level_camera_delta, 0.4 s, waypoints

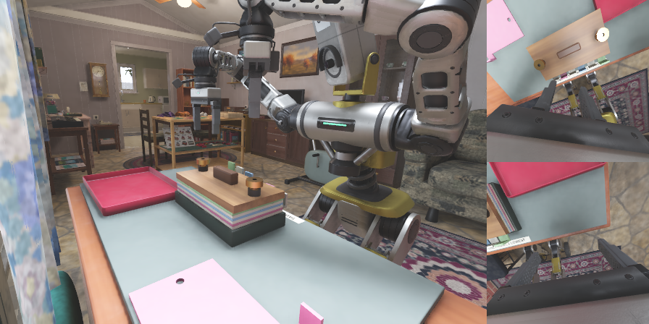R -117 87 787, 0 100 0, -60 0 80, 110. L 22 20 517, 0 100 0, -1 0 100, 44. Base. Camera 255, 1 24 97, 100 -2 0

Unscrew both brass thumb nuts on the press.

R500500500 L502513475500593500500 B500500500
